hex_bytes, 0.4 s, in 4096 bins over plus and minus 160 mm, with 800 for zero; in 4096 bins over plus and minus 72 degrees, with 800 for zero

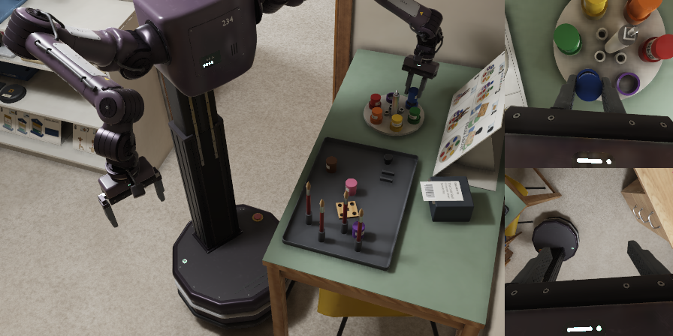R -339 1018 844, 0 100 0, -82 0 -58, 110. L 460 1369 1599, -19 94 -28, -83 0 56, 35. Base. Camera 1447, -6 73 68, 100 8 0

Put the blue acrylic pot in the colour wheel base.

8008008008008008000007FA80580D7FC807801B7D800800800
